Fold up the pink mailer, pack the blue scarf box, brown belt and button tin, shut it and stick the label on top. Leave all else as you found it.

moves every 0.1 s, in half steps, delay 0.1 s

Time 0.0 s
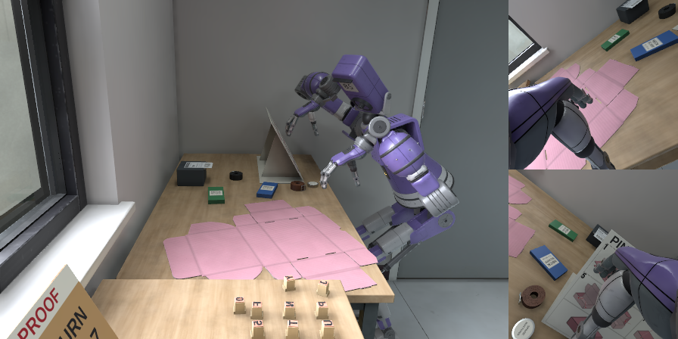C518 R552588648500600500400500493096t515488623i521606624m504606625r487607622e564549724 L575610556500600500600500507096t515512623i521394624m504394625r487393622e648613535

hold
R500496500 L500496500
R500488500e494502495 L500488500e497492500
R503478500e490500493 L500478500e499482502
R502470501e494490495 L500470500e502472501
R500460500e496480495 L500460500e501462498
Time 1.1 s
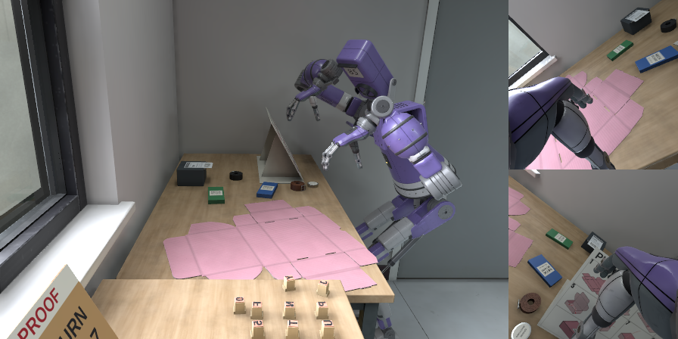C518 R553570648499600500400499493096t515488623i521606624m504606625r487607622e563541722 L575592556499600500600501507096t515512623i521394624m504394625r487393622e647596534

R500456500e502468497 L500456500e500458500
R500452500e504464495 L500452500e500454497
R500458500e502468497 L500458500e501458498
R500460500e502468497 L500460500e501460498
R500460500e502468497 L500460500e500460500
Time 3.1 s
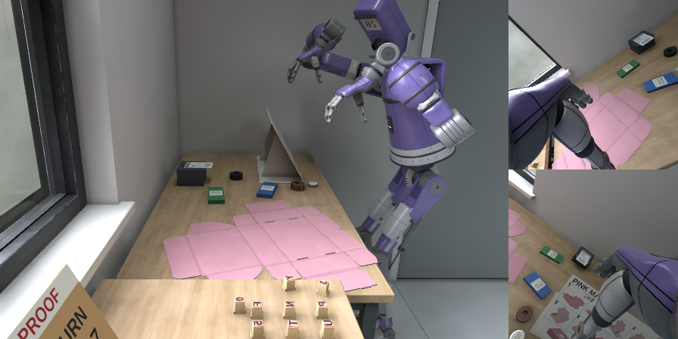C518 R552534648500600500400500493096t515488623i521606624m504606625r487607622e566513719 L575556556500600500600500507096t515512623i521394624m504394625r487393622e649557534

hold
hold
B501501501
B501504502
B502508503
L501500498 B504512504
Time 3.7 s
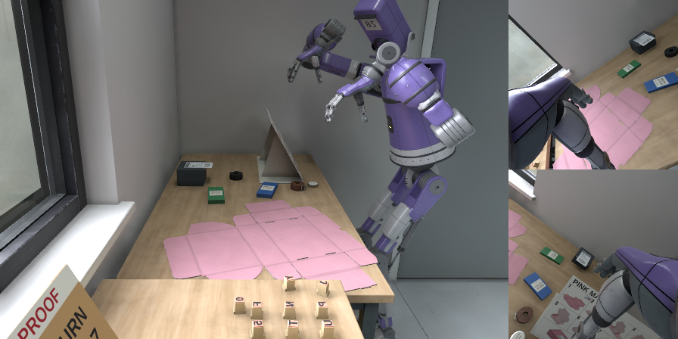C518 R552533645500600500400500492096t515488623i521606624m504606625r487607622e565513717 L575555553500600500600500508096t515512623i521394624m504394625r487393622e649557533

B505515506
B506518507
B507521508
B508524509
B508526510
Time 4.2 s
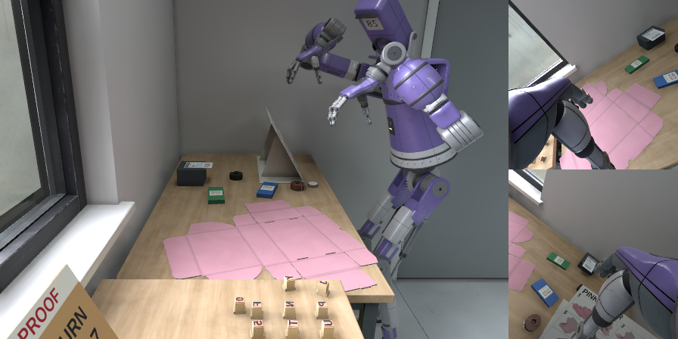C518 R550533633500600500401500490096t515488623i521606624m504606625r487607622e561513704 L575555542500600500599500510096t515512623i521394624m504394625r487393622e650557522

R500500497 B509529511
B510531513
B511534514
B511535514
B512536514
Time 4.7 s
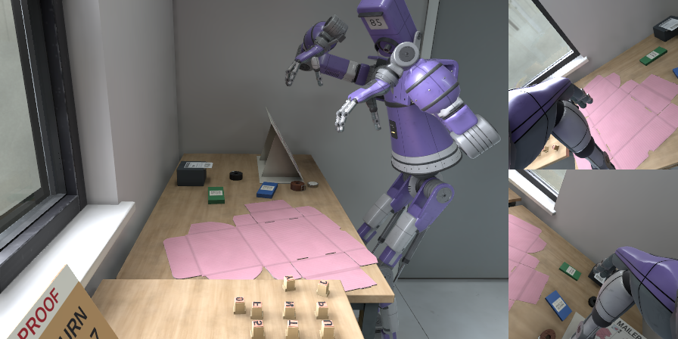C518 R547534609500600500401500485096t515488623i521606624m504606625r487607622e555513682 L577556520500600500599500515096t515512623i521394624m504394625r487393622e652557504

B512538515
B512538515
B512539515
B513539515
B513540516
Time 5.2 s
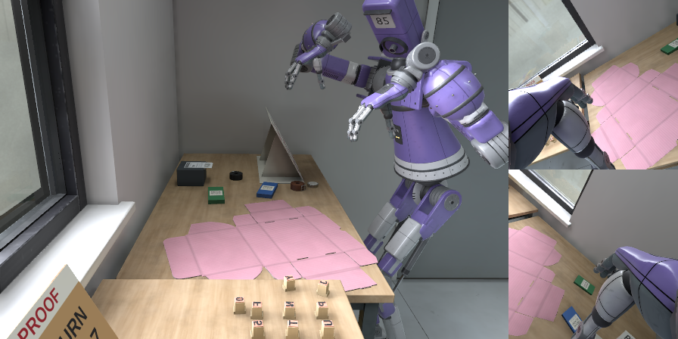C518 R545533579500600500402500479096t515488623i521606624m504606625r487607622e549513655 L580555492500600500598500521096t515512623i521394624m504394625r487393622e656557483

B512539516
B512538515
B512537515
B512537514
B511535514
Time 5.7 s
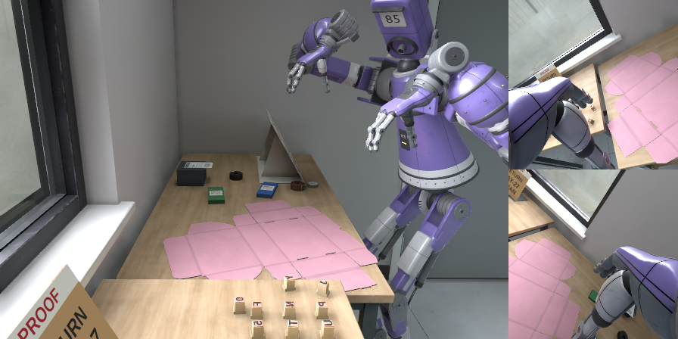C518 R545533552500600500404500473096t515488623i521606624m504606625r487607622e545513627 L585555467500600500596500527096t515512623i521394624m504394625r487393622e661557462

B510533513
B510531512
B510529511
B509526511
B507523509
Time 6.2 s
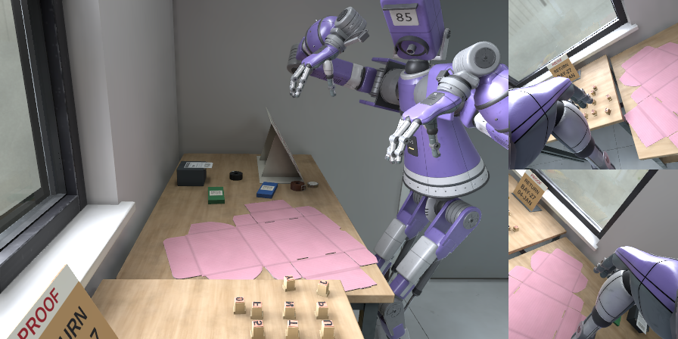C518 R545534532500600500405500470096t515488623i521606624m504606625r487607622e542513605 L589556449500600500595500530096t515512623i521394624m504394625r487393622e666557445

B506521508
B506518507
B505514506
B504511505
B503508503
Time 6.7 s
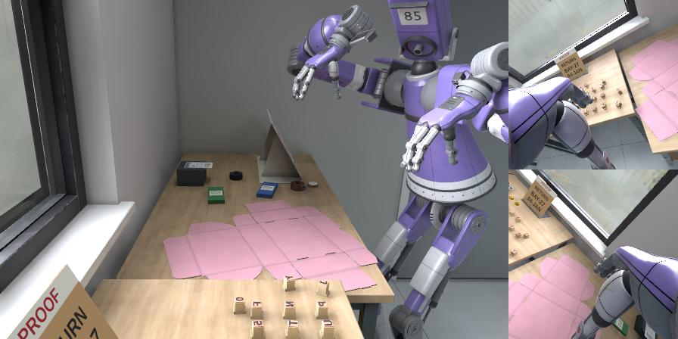C518 R546534520500600500406500467096t515488623i521606624m504606625r487607622e541513593 L592556438500600500594500533096t515512623i521394624m504394625r487393622e669557436

B502505501
hold
hold
hold
hold
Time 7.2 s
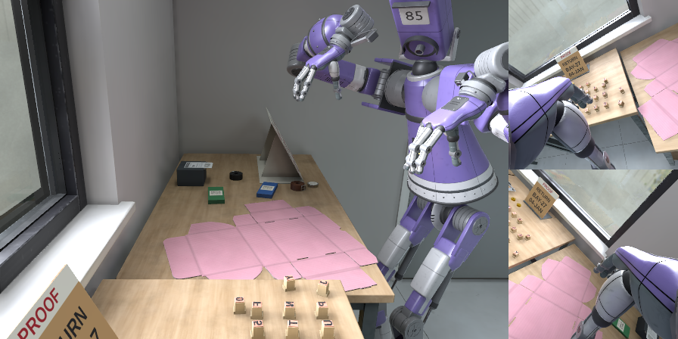C518 R546533519500600500406500467096t515488623i521606624m504606625r487607622e541513592 L592555437500600500594500533096t515512623i521394624m504394625r487393622e670557435

hold
E499500
E486500
E459500
E424499
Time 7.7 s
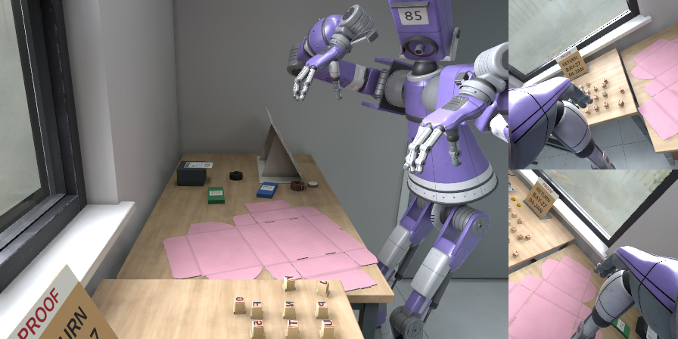C518 R546533519500600500406500467096t515488623i521606624m504606625r487607622e541513592 L592555437500600500594500533096t515512623i521394624m504394625r487393622e670557435

E396499
E383499
E390499
E414500
hold
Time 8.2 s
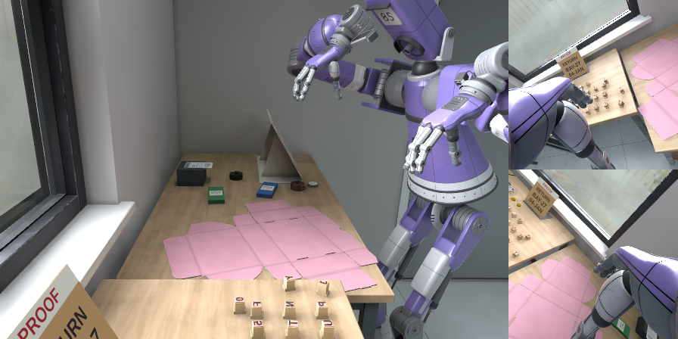C518 R546533519500600500406500467096t515488623i521606624m504606625r487607622e541513592 L592555437500600500594500533096t515512623i521394624m504394625r487393622e670557435

hold
hold
hold
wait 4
Li499500500m500510500r500504501
Li497500500m500534493r500524499
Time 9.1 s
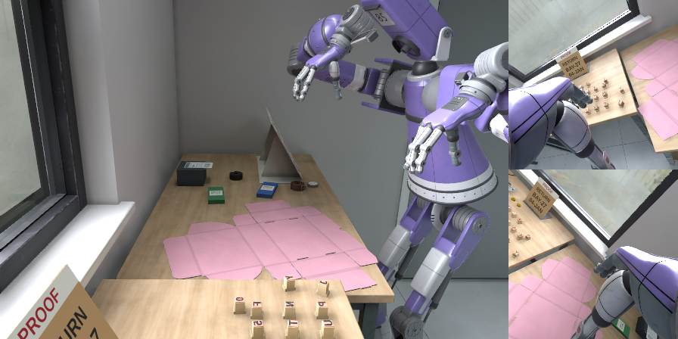C518 R546533519500600500406500467096t515488623i521606624m504606625r487607622e541513592 L592555437500600500594500533096t515512623i521394624m504394625r487393622e670557435

Li495500500m501555471r501558481
Li495500500m502550457r502561455
Lm502529460r503540449
Lm501509478
Lm501502492r501501484
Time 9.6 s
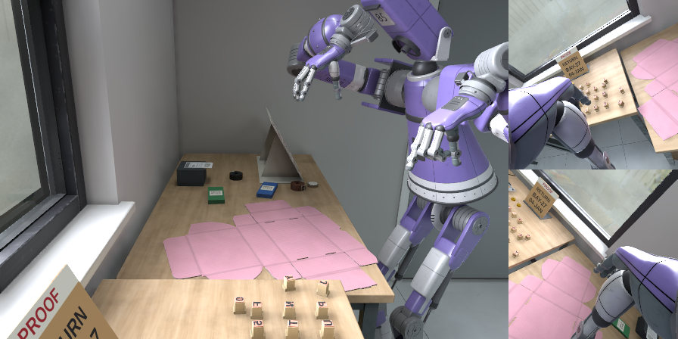C518 R546533519500600500406500467096t515488623i521606624m504606625r487607622e541513592 L592555437500600500594500533072t515512623i515395624m506456582r490460576e670557435

Lm500500495
Lm500500496r500500497
Rm500499500
Ri498500500m500485500r500492501
Ri496500500m500453485r500462496
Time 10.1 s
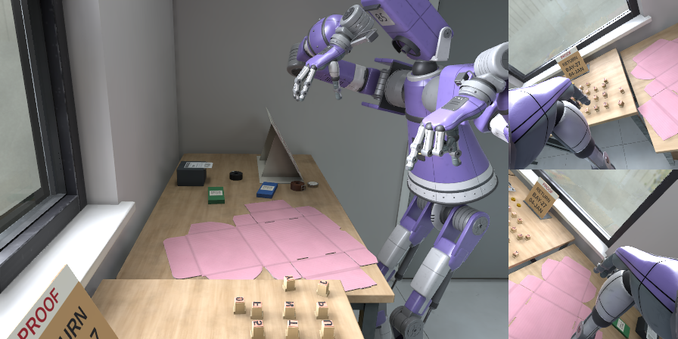C518 R546533519500600500406500467096t515488623i521606624m504606625r487607622e541513592 L592555437500600500594500533072t515512623i515395624m506456575r490460567e670557435

Ri495500500m501444465r502437471
Ri496500500m502456453r502445450
Rm502481463r503470453
Rr501494471
Rm501499493r500500490
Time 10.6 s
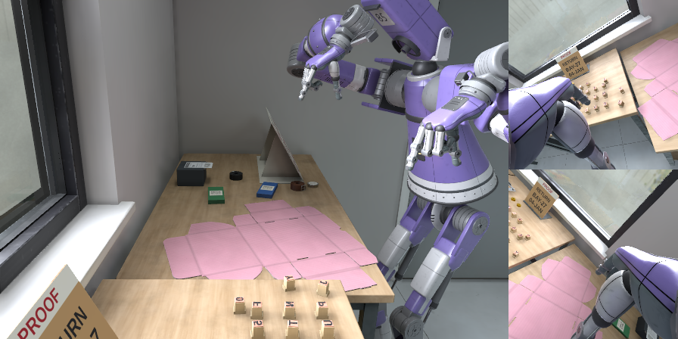C518 R546533519500600500406500467072t515488623i516605624m506544578r490539574e541513592 L592555437500600500594500533072t515512623i515395624m506456574r490460566e670557435

Rr500501495
R498502502t500501501i500494502 L498502502t500498501i500506502
R483530513500490500500t500507502i500488502e495514536 L478524510500510500500t500493502i500513502
R462568527498476502500t500511501i500484499e489546573 L453550521500522502500t500488501i500516498
R450588537498470502500t500512501i500488497 L439564528501530504500t500487501i500512496
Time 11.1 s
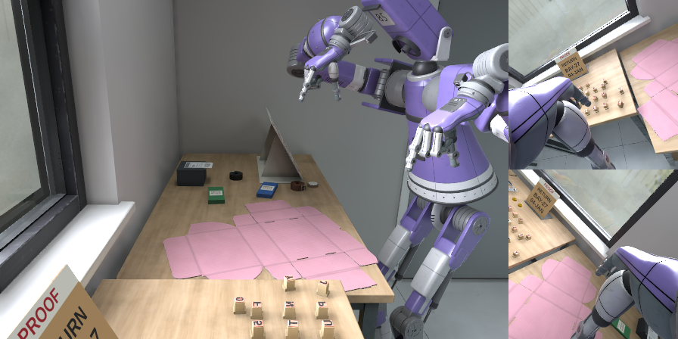C518 R544538521499600500408499462064t515491624i515596626m506544574r490540566e540517599 L589559438500600500596500528063t515509624i515404626m506456574r490460566e669558435

R447592540498468502500t500510499i499491490 L435568530501530504500t500490500i500509489
R449592539498468502500t500508496i500490484 L435570530501530504500i500511484
R450588537496470501500t500509490i501491486 L437568528501530504500i500506490
R450590537495470503500t501512483i501497492 L435570528499532504500t500500497i500504492e471498492
R450590537497470504500t500509487i500499497 L435568528499530504500t500496494i500501498e458522498
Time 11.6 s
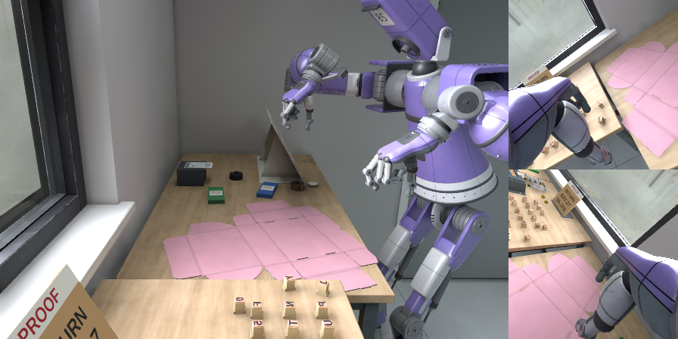C518 R530563531498600497423497437037t515509619i516578609m506544574r490540566e543537623 L572577446498600502600502500042t515496625i515421610m506456574r490460566e665557434

R448590536498470502500t499504500i500496498r500500499 L433568527501530506500t501490486
R448592536498468502500t499497502i500499499r500500499 L433570529501530506500t501488485
R450588537497468504500t500502499i500498500e529528547 L435568530501530504500t501487496i501507498m500500498r500499498
R449588539497470504500t501509494i501495499m500500498r500500498e525522536 L437568530501530504500t499503501i500500499m500501500r500499500
R447590538496470501500t501502495i500501501m500500501r500500501 L437568528501530504500t500500497i500500499m500500501
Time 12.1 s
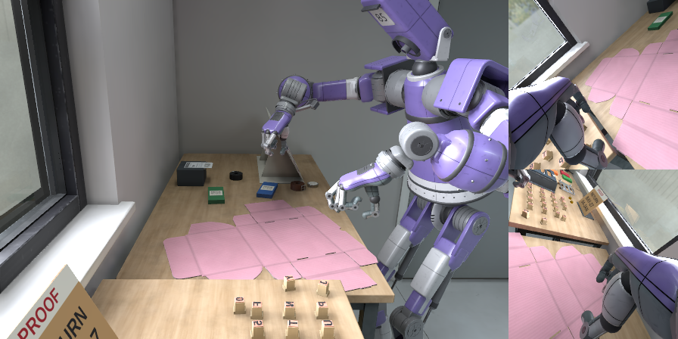C518 R516587541497600494444494417030t515515611i516576607m506544574r490540565e551547637 L554596454495600503596506472026t516482613i516425607m506456573r490460566e649571438

R448592536496468501500m500500501r500500501 L435568528499530504500t499496496i500504499m500500499r500500499
R448590536497470504500t500497499i499504501 L435566528499530504500t499503498i500499501m500499500r500501500
R448590536497468504500 L435568528501530504500t500501498
R450590535497470504500 L438568526501528504500t501502497m500500501r500500501
R451590529497472504500 L440570523499526504500
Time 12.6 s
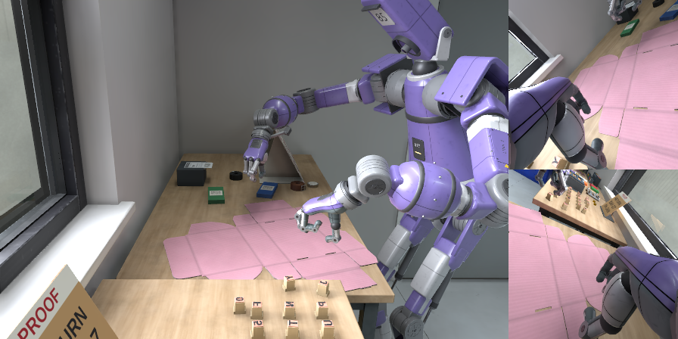C518 R501614552499600490473490404029t516517607i516577608m506544574r490540566e553557636 L535616462493600507582510444029t516484609i516423608m506456574r490460566e629580447

R454590517499480504500 L446576514499518504500
R458590504500488502500 L455582501500510502500t500500499
R468584496502494502500 L466580495
R477572493 L475570493
R487556495e496520458 L487558495
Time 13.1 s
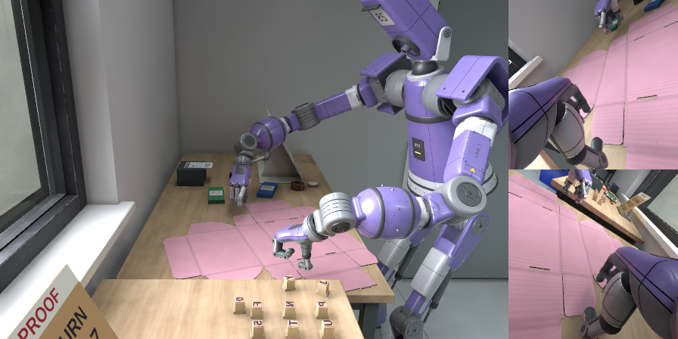C518 R491635553499599490483489402029t516517607i516577608m506544574r490540566e551569620 L524635464492599508576511436028t516483607i516423608m506456574r490460566e615584457

R495544497e497514473 L496544499
R498524500 L500526500
R500510500
hold
Rt500499500
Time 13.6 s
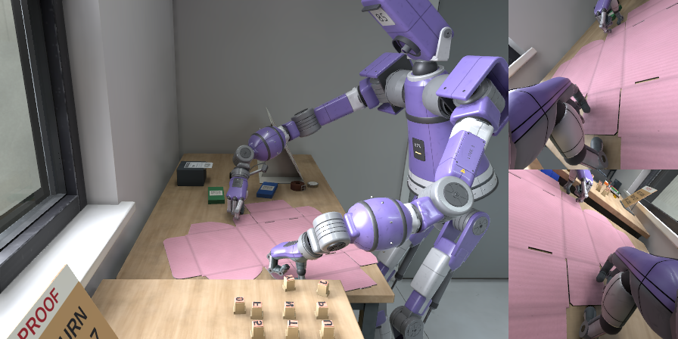C518 R490642553498599490483490402028t516517607i516577608m506544574r490540566e551571616 L523642463492599507577511437028t516483607i516423608m506456574r490460566e613585460

hold
Rt500499500e507512497
Re513524495
Re516530491
Rt500499500e517530489
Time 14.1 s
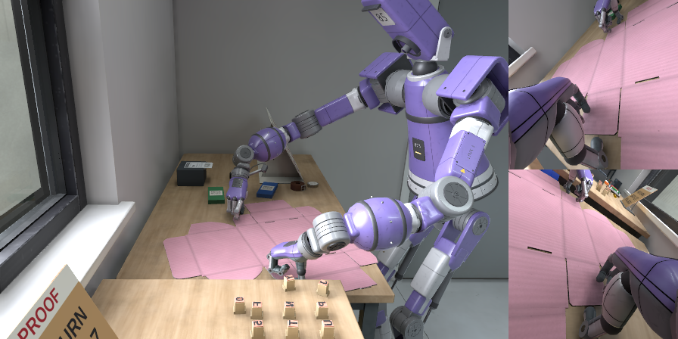C518 R490642553498599490483490402029t516517607i516577608m506544574r490540566e553574615 L523642463492599507577510437028t516483607i516423608m506456574r490460566e613585460

Re517530487 Lt499501501
R500504500e517530485
Re518530483
Re517528479 Lt499501500
Re517526477
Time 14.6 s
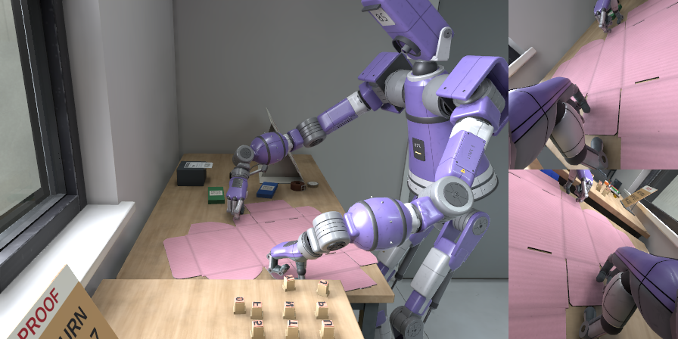C518 R490642553498599490483490402029t516517607i516577608m506544574r490540566e557582611 L523642463492599507577510437029t516483607i516423608m506456574r490460566e613585459

Re515524475
Re513520476
Rt501499500
hold
hold
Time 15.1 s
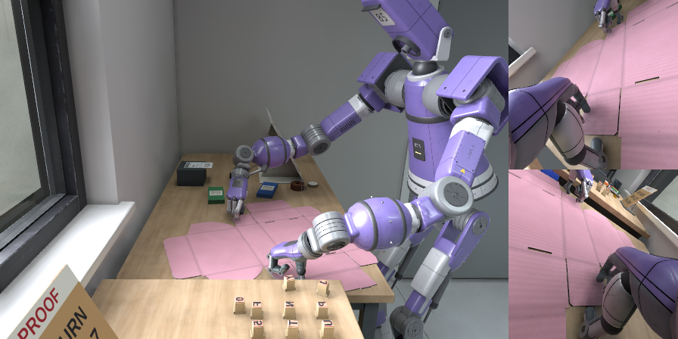C518 R490642552498599490483490402029t516516607i516577608m506544574r490540566e559585607 L523642463492599507577510437029t516484607i516423608m506456574r490460566e613585460

R503504495 L498506508t499501501
R507504487 L495504515498502498500
R508504481502500498500 L494506521t499501500
R506504483 L494504519
R505504485t502500500 L494506517t501499500
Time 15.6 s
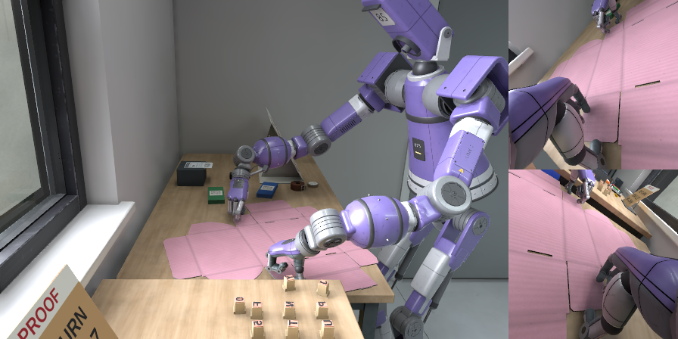C518 R491642550498600492483492402031t514514607i516577608m506544574r490540566e559586606 L522642466493600505576508436031t513486608i516423608m506456574r490460566e612585460

L495506513t503498499
Rt504503499 Lt504496499
hold
R502498490496500501500t505504499 L496500511504500503500t505495499
R502492490492502500500t505505499 L496492511507498506500t506495498
R504484491485502501500t506505498 L498484512510498510500t506494498
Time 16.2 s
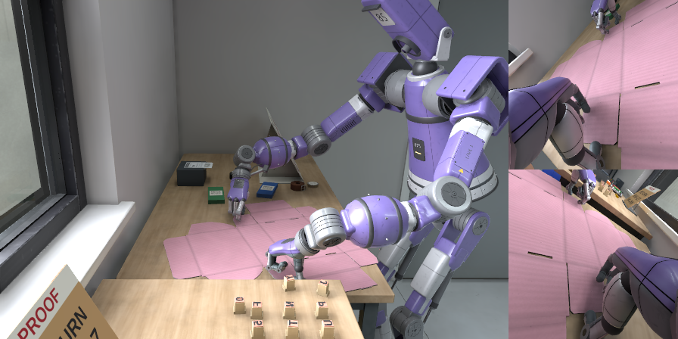C518 R491642550498599489483489402032t514513609i516577608m506544574r490540566e560586607 L522642466491599507576511436032t513487608i516423608m506456574r490460566e613585460

R504476491481500502500t506506497 L498476512514500513500t506493497
R504468491481500502500t506507497 L497468514515500515500
R505466487481502502500t506507496 L497468516513500515500t506493496
R508466481483502503500 L496466520512500511500
R509464475485500501500t505506496 L492464527511498508500t506494496
